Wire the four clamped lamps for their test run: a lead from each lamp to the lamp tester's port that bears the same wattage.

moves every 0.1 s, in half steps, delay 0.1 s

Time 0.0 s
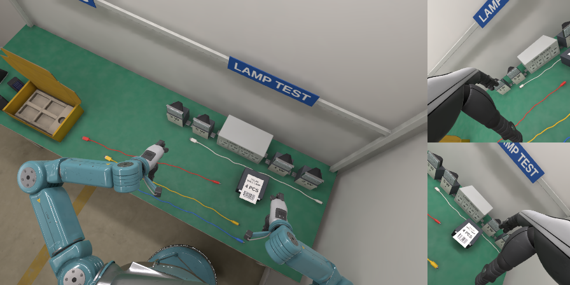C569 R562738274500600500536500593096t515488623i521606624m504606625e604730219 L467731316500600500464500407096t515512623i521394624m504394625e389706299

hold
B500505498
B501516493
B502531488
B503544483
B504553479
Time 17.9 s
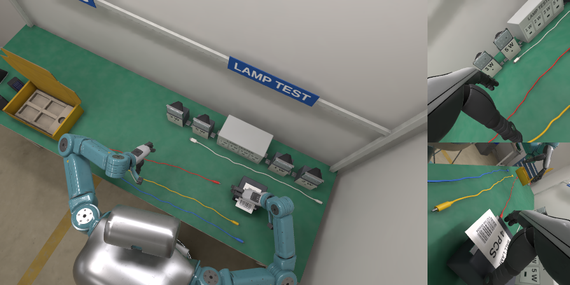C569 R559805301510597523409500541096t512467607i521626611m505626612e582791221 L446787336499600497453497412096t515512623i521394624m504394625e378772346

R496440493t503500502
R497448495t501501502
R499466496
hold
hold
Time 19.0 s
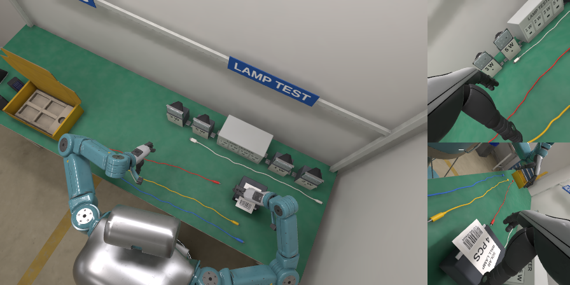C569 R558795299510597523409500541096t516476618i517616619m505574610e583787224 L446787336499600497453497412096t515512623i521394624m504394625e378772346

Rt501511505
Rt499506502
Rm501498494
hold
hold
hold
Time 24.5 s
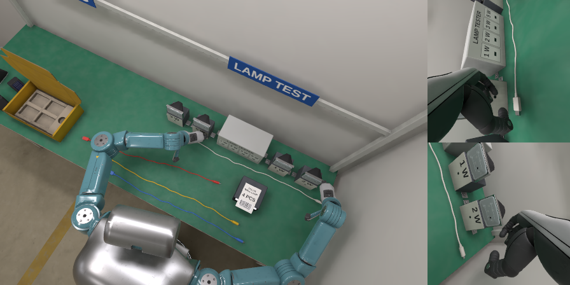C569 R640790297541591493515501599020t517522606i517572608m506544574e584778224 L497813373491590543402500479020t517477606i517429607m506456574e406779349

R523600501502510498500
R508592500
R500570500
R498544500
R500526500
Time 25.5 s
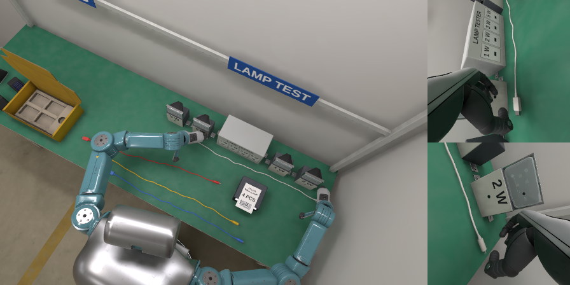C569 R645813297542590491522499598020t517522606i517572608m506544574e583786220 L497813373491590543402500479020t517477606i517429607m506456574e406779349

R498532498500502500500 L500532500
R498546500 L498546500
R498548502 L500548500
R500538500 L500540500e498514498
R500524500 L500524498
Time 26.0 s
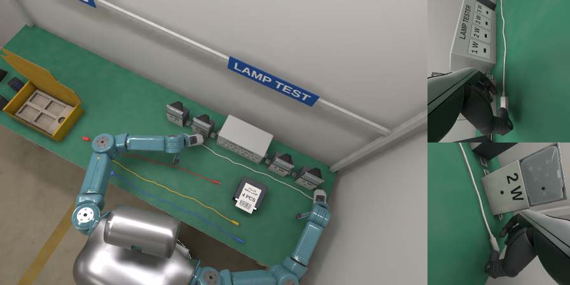C569 R644823297542590491523500597020t517522606i517572608m506544574e582790218 L497823373491590542402500479020t517477606i517429607m506456574e406784349

R500510498500506500500 L497508496500494500500
R497504496500512500500 L497502495500488500500
R497504495500518500500 L498502490500480500500
R496502493498524500500i500499500e500496498 L496502489500472500500
R496502491498524500500 L493500487500468500500
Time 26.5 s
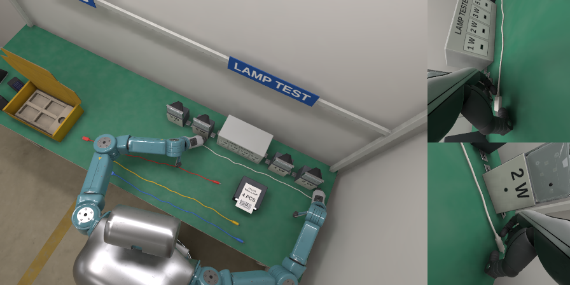C569 R644824296541590487532499595021t517522606i517573608m506544574e582791218 L496824372487590541405500469020t517477606i517428607m506456574e407784348

R498502490498522500500 L493500485500468500500
R498502492500516500500i500499500 L493500487500466502500i500501501
R499502496500510500500 L493500487500466502500
R500502498i500499500 L494502489500466500500
Ri500499500 L496502491500468500500i500501500
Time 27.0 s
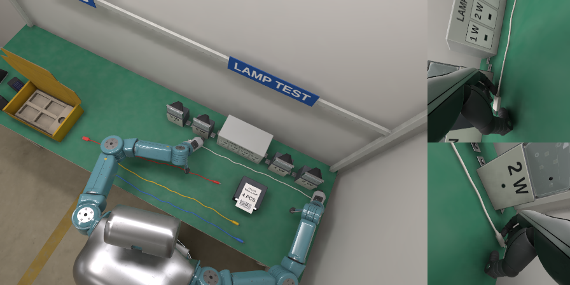C569 R643824294539590480546499589021t517522606i517572607m506544574e582790218 L494824368474590535421501439020t517477606i517428608m506456574e415786347

L496502493500468502500
L496502493500466502500
L494502493500466500500e533498491
L494502493500468500500i500501500e531496492
L494502493500472500500
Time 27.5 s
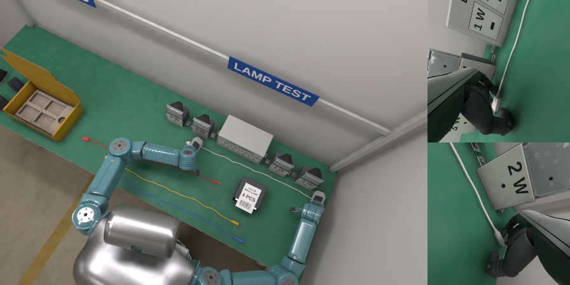C569 R643824294539590480546499589020t517522606i517572607m506544574e582790218 L493824366466590526440500420020t517477606i517428608m506456574e422786345

L497502495500476500500
R500502500 L497502496500482502500
L497502496498488502500i500501500
Ri500499501
hold
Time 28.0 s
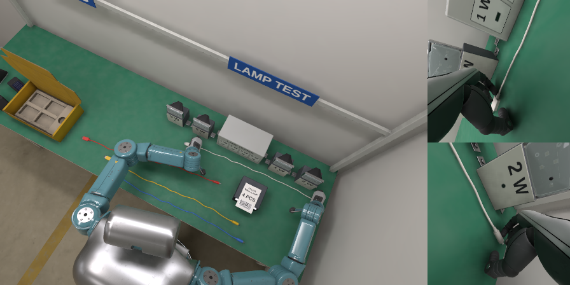C569 R643824294539590480546499589020t517522606i517571607m506544574e582790218 L492824364461590520455500411020t517477606i517429608m506456574e427787344

hold
R495502497 L499502506500490500500
R488504492500500502500 L498502513500478500500e518488496
R484504491 L499502515500472500500e522478498
R483504489501502504500 L499502515500474500500e520476498
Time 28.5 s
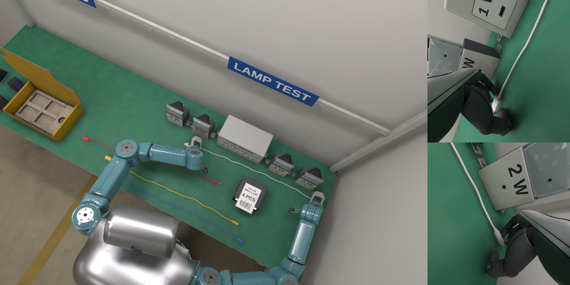C569 R641824293538590481546499589021t517522606i517572608m506544574e582790216 L492824366459590514467500406019t517477606i517430607m506456574e430784343

R484504491 L500502508500484500500e514484499
R486504491501500504500i500499499 Li500498501
L500500502i500497501
hold
R498502500498500500500 Li499497501
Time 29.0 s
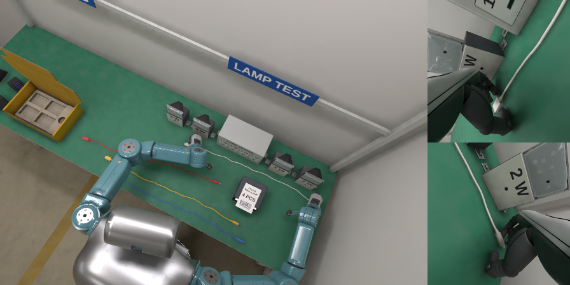C569 R639824291536591482547499588020t516522606i517571607m506544574e582790213 L491824366458590511474500404020t517477606i517429607m506456574e432782343

hold
Li499498501
R500502500
R499502504500504500500 L500502500500498500500
R498502511500514500500i500499501 L500504500500496500500
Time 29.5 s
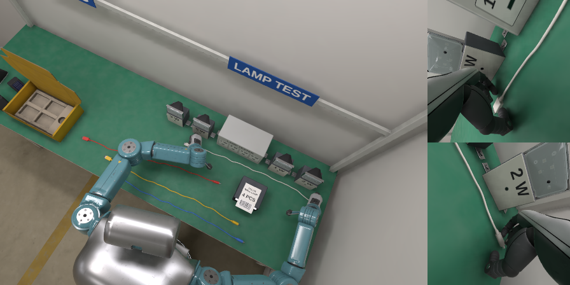C569 R638824291536591481548499588020t516522606i517571607m506544574e582790214 L492824367458590511474500403020t517477606i517428608m506456574e432782343

R497504517500520500500 L500504500500494500500e504492499
R498504521500522500500
R497504517500518500500i499502501
Rt501500500i499503501 Li500499501
hold
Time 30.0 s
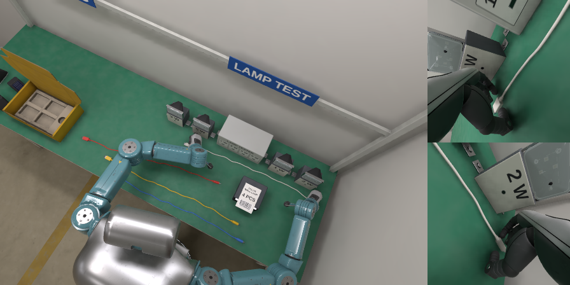C569 R638824294533591476561499579019t516522606i517569607m506544574e581792220 L492824366458590511476500403020t517477606i517428607m506456574e433781343

Ri499504501
hold
Rt501503500i500499501 Lt500497500i500502501
Rt501505500i501496501 Lt500495500i500505500
R500506502 Le498494500
Rt500504500i500495500 Li501505500
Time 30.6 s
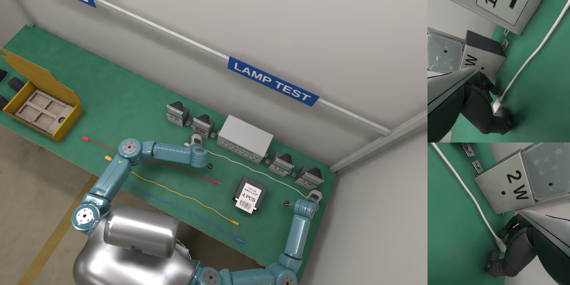C569 R638824295533591476561499579017t517524606i517569607m506544574e581792221 L492824367458590511476501403018t517475606i517429608m506456574e433781343

Ri500495500 Li501505500
Ri501495500 Li501505500
Rt500502500i500495500 Lt501498500
Rt501502500i501495500 Lt501497500i501505500
Rt501503500i501495500 Li500505500
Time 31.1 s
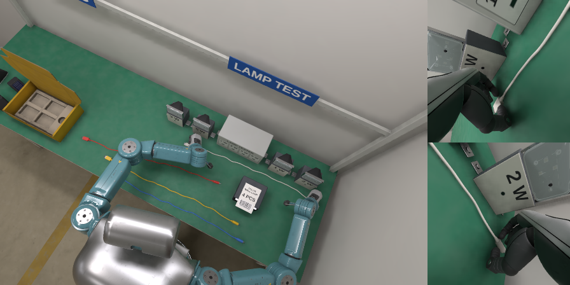C569 R638824295533591476561499579011t517529606i517566608m506544574e581792221 L491824367458590511477501403012t517472606i518434607m506456574e433780343

Rt500503500i500495500 Lt500497500
Rt500503500i501495500 Lt500497500i500505500
Ri501495500
Rt500503500 Lt500497500i500505500
Ri500495500 Lt500499499i500502499m500500499
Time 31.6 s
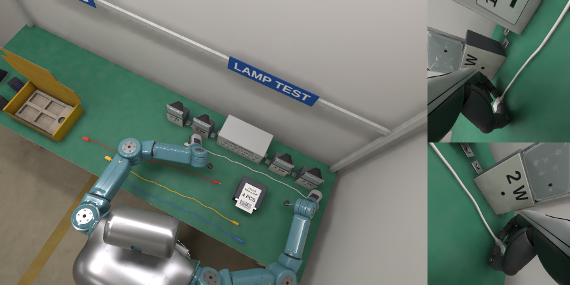C569 R638824295533591476561499579004t518533606i518561607m506544574e581792221 L491824367458590511477500403006t517468607i518438608m506456574e433780343

Rt500503500 Lt501496497i501505497m500500497
Ri500501500 Lt501494496i501508496
Rt500499499i500499499 Li501507497m500500497
Rt501502498i501495498m500500498 Lt501493497i502508497m500500497
Rt501505497i501492497m500500497 Lm500500497
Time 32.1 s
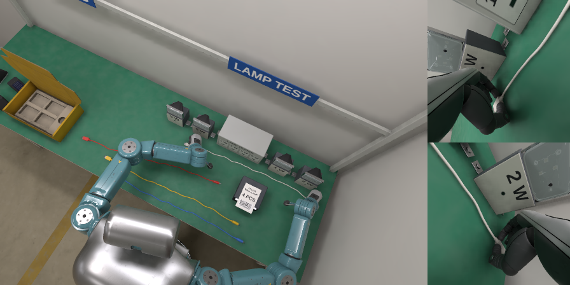C569 R638824295533591476561499579002t517535606i518559607m506544574e581792221 L491824367458590511477500403005t518467606i518439607m506456571e433780343

Rt501506497i501492497m500500497 Lm500500497
Rt501506497m500500497 Li501509497m500500497
Ri502492497m500500497
Rm500500497 Lm500500497
Rt500507497m500500497
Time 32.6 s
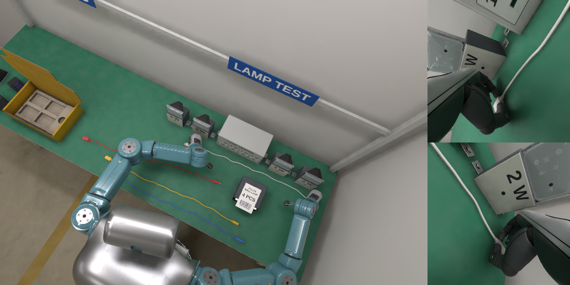C569 R638824295533591476561499579000t518536605i519558607m507544569e581792221 L491824367458590511477500403005t518467606i518439608m506456567e433780343

Rm500500497 Lt500492497m500500497
hold
Ri501491496m500500497
Lm500499499
R498506500
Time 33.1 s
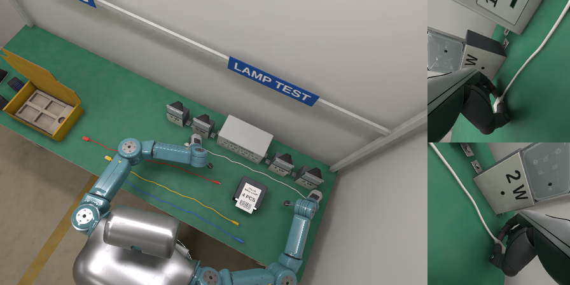C569 R638824295533591476561499579000t517536605i520558607m507544565e581792221 L491824367458590511477500403005t518467606i518439608m506456563e433780343

R498500500m500501498 L500498498e500490502
R498492498 L500490498e501480504
R495480495495500497500 L502478498501502506500t501494497i501507496e510468500
R492464491492500489500t501505498i500493496 L504466497502500512500t500496498i500505497e521456494
R490446490489500484500t501503499i499496497 L505446497504500518500t500497499i500504498e532436487
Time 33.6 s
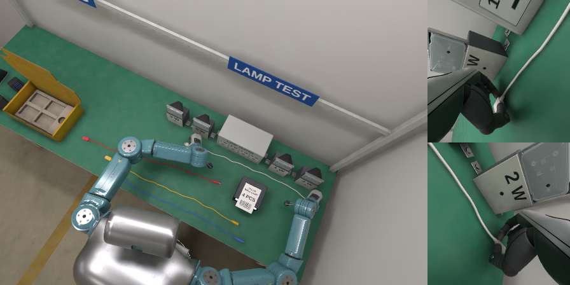C569 R637823294533591475561500579000t517536605i520557608m507545563e582791221 L491822366456589511476500403005t518467606i518440608m506455563e433776343

R488428492486500482500t501502500i499496498 L508428498505500524500i501504498e539422480
R489410498484500481500 L510410498507500525500m500500501e541408471
R490400502484500481500 L509400496507500523500e539404463
R491394504486500480500m500500501 L507394496505500524500e537420460
R491396504486500480500 L507396496505500524500e534440458
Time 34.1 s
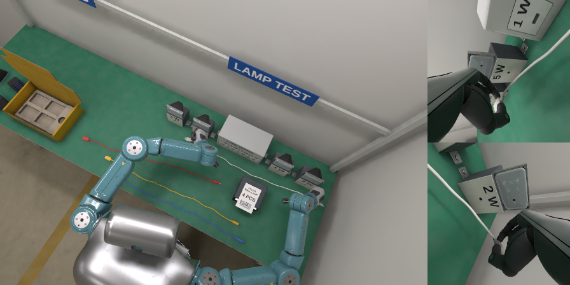C569 R635799293549579463561500579001t518535606i518557608m507545563e583784226 L493799366438577515476500403005t518468607i518440608m506455563e445752335

R493406506486500482500 L507406496504500522500e534452458
R493420506487500486500 L507418496506500517500t500497498e531460461
R495438503492500489500 L505438497505500513500e520470467
R496458503494500491500 L504458497502500510500e515478474
R500480500 L502478500501500506500
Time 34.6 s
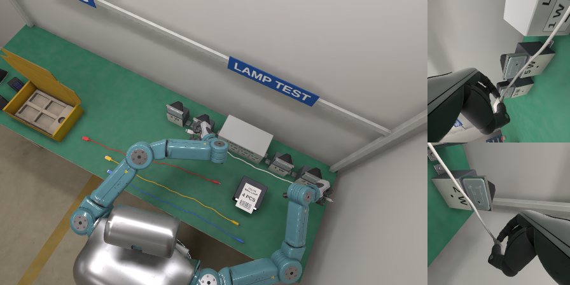C569 R634779293558569456561500580001t518534607i518557608m507545564e583778232 L494778365427566518476500403005t518468606i518440608m506455564e451743327

R500494500
hold
hold
hold
hold
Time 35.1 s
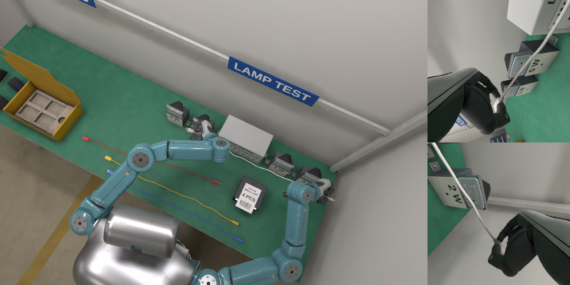C569 R634776293559567455561499580001t518534607i518557608m507545564e583776233 L494775365426564518476500403005t518468606i518440608m506455564e452742325

hold
hold
hold
hold
hold
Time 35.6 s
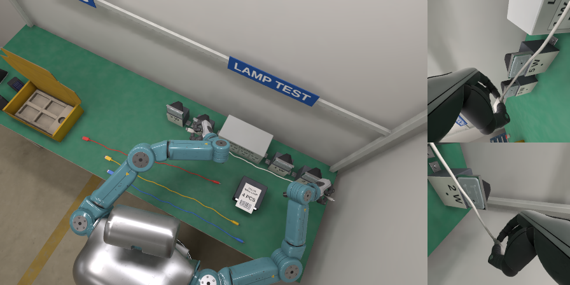C569 R634776293559567455561500580001t518534607i518557608m507545564e583776233 L494776365426564518476500403005t518468606i518440608m506455564e452742325

hold
hold
hold
hold
hold
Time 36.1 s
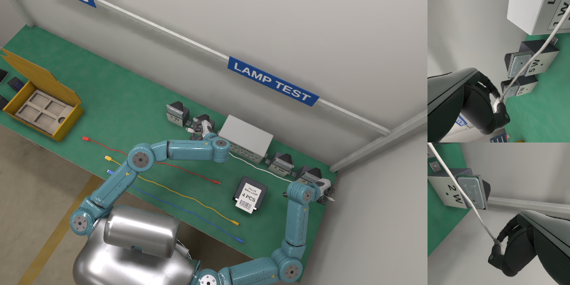C569 R634776293559567455561500580001t518534607i518557608m507545564e583776233 L494776365426564518476500403005t518468606i518440608m506455564e452742325

R498500498498494500500 L503500495498508498500
R493498497495488503500 L510498488498516498500e486498511
R489498496491480506500 L514496481495522497500e481502516
R487498495489474506500 L518498476493528495500e481496516
R484498493487472507500 L521498475491532496500
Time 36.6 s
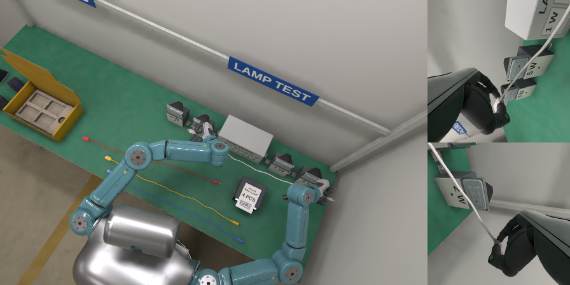C569 R632776293562567458554504584001t518534607i518557608m507545564e583776231 L496775363429566524467499406005t518468606i518440608m506455564e450741327

R484496491487470509500 L523496473491534496500
R484498493487468509500 L521496473491536496500
R484496493487468509500 L521496473491536494500e476480511
R484496493487470509500e504494489 L521496473491536494500e475482507
R486496493487470509500e503494485 L521496473491536496500
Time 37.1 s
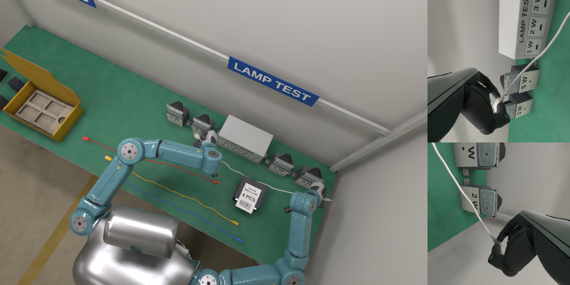C569 R628775291568567469525518595001t518535607i518557608m507545564e584774224 L503774356444572541436494423005t518468606i518440608m506455564e442737331

R484498493486468509500 L521498473491536496500
R484494491487468509500 L521494473491534494500
R484498493487470509500 L521498475491534494500
R487502498487470509500 L526500478491536496500
R490504502486468509500 L527502482491536496500t501498499i501504497
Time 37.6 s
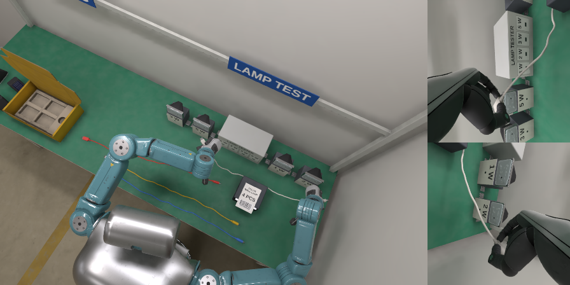C569 R624774290570569480499529596001t518535607i518557608m507545564e585773221 L509774350460577550417492445005t518468606i518440608m506455564e438737333

R491504504486468509500 L527504484491536496500
R491506508487470507500 L531508490491536494500
R492510512487470507500 L535510493491536494500
R495512515487468509500 L536512495491534496500
R497514517487468509500 L536514497491534496500e496522511
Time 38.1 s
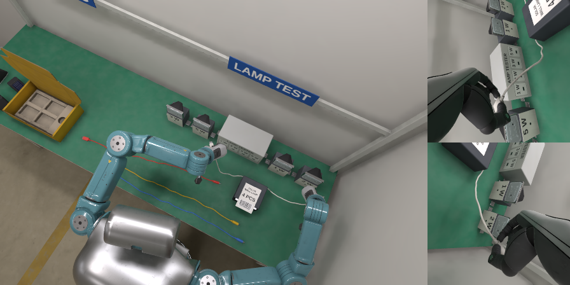C569 R622776292569572492467540585001t518535607i518557608m507545564e585772224 L519776346483583553402493480005t519468606i519440607m506455564e435743338

R497514517487470509500 L538514496491536494500e498524511
R495512517485470507500 L538512496491536494500e498528511
R495512517485468507500 L538514496491536494500e502526508
R497514517487468509500 L536516499491536496500e506532507
R497516517487470509500 L536516499491536496500e511532504
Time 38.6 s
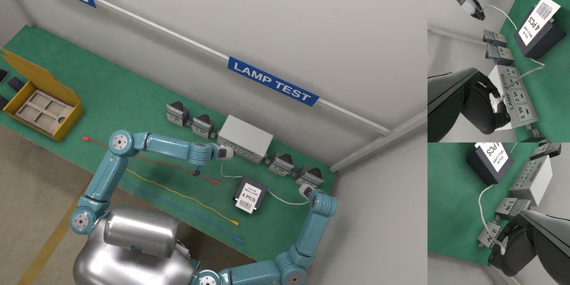C569 R621780297564577503441546566001t518535607i518557608m507545564e584770231 L529779345503587548401497512005t519468606i519440607m506455564e435749340

R498522519487470507500 L537524501491536496500
R502540520487470507500 L530546506493534493500t499497499
R506558519489474506500 L523572512493530493500t499496499i500505498
R506560517491480504500 L515576513495524497500t499497499m500500499
R506550511495486503500 L509562513498516498500i500504498
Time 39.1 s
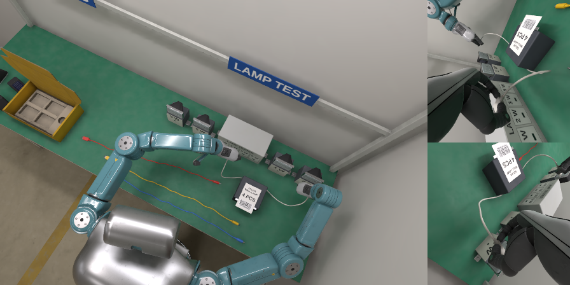C569 R621790303557582510424548543001t518535607i518557608m507545564e582772239 L538792346520590538409503541005t518468607i518440607m506455564e437763341

R504532507496492503500 L504540507498510498500
R503518504 L501522504m500500501
hold
L500502500
R500500500
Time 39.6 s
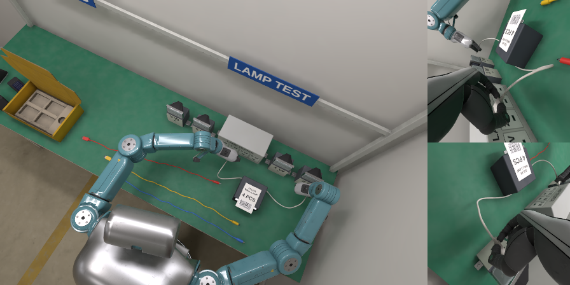C569 R621796304555583511421548538001t518535607i518557608m507545564e582773240 L539799347523591536412504547005t518468607i518440607m506455564e437767342

hold
hold
R500514502500498500500 L500516502
R501530504 L501534504500500502500
R501546504 L504556507503500504500
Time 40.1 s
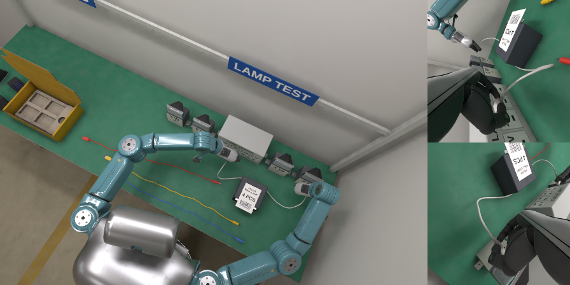C569 R621798304555583511421548538001t518535607i518557608m507545564e582774240 L539802348523591536412504547005t518468607i518440607m506455564e437769342

R501554504 L506564509503500504500e505524497
R503560505 L506558511
R504560507500498500500 L507542515500500502500
R504548511 L507522515
R507532515t499503498 L506508511
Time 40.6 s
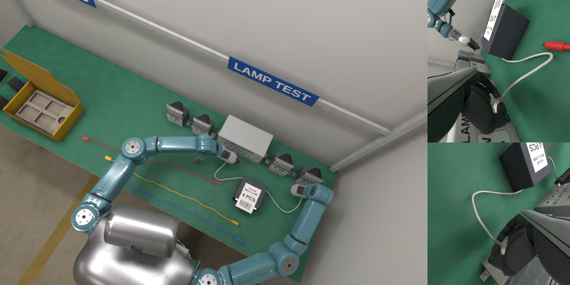C569 R622813306555583511420548537001t518534607i518557608m507545564e581781239 L540815351521591537412501547005t518468607i518440607m506455564e440775340

R507516513 L503502505
R506506509
R503502505
hold
hold
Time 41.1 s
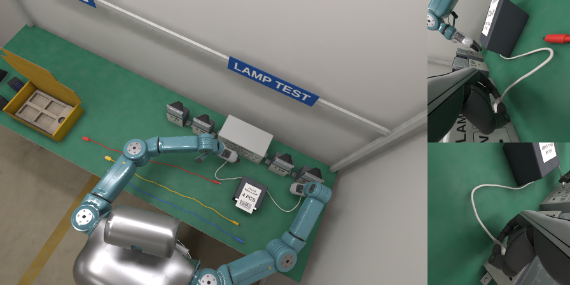C569 R624816309555583511420548537001t517535606i518557608m507545564e580781241 L541816352521591537412501547005t518468607i518440607m506455564e440775340

hold
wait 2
R500498498502504500500 L500500502504498497500
R502498498504508499500 L503500504505498497500
R502500500 L503500504
R503502504 L503500504502500500500
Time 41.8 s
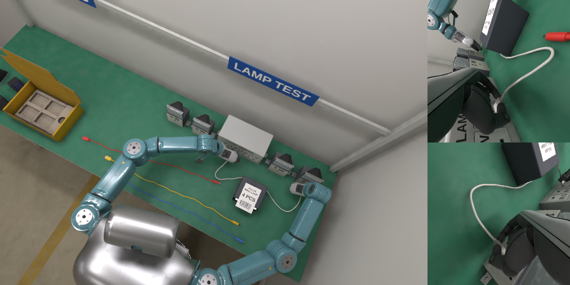C569 R624816308556582511422547541001t517535606i518557608m507545564e581782240 L541815352522589539411501546005t518468607i518440607m506455564e440775340

R501500506 L501500504
R501500506 L501500504
R503500504 L501500506
R503500504 L503500505
R501498506 L501500506
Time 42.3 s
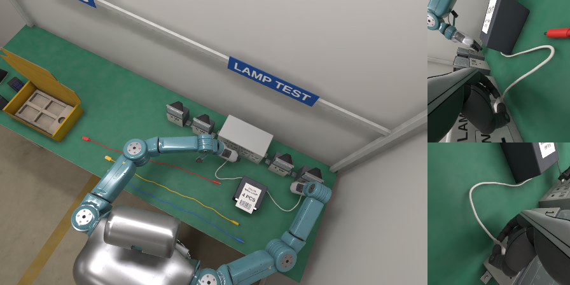C569 R624816309556582511422547541001t517535606i518557608m507545564e580781242 L542815353522589540411501546005t518468607i518440607m506455564e440775340

R501498506 L502500508t500496498i501505497m500500499
R502498508 Lt500495498i501506497
R502498508t501504499i501495497 Lt500494498i501507497
Rm500500499 Lt500493497
Rt500506498i501494496 Lt500492497i502508496
